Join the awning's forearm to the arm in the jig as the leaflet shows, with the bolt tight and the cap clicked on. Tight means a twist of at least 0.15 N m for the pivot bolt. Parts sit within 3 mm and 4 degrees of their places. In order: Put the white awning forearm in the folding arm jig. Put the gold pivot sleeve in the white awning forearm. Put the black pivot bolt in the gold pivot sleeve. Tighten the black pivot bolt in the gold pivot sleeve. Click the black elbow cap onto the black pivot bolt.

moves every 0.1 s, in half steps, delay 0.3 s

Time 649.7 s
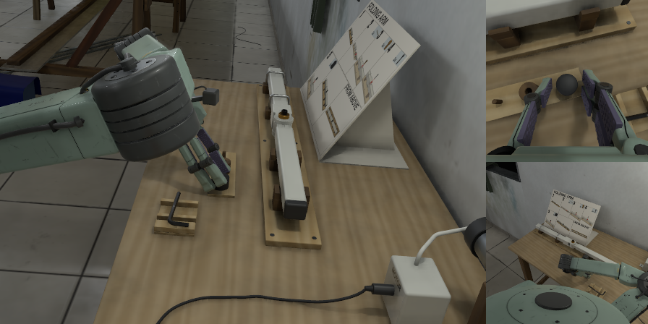C528 R498621461559579483473500404046e478560383

R500500500
hold
hold
hold
hold
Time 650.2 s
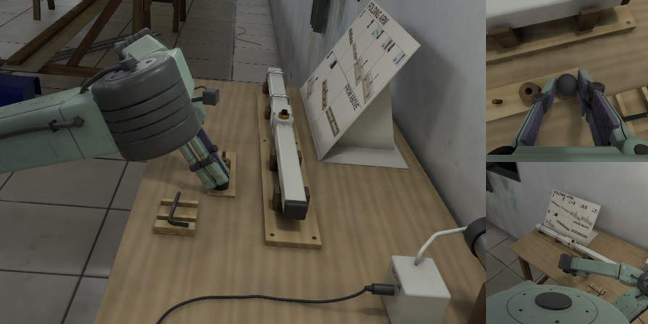C528 R498622461558579483473500404031e478560383

R500476500
R500448500
R500422500500498500500
R502410504500496500500
R516408522500492500500
R529416547500490500500
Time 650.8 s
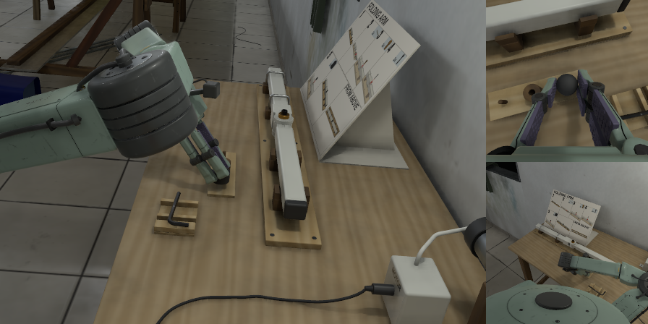C528 R498617461559579483473500404031e477558382

R546448572498490499500e517486560
R558478589498492499500
R565496597500492497500e541522586
R565500599501492498500e544538588
R562504597501492498500e535534584
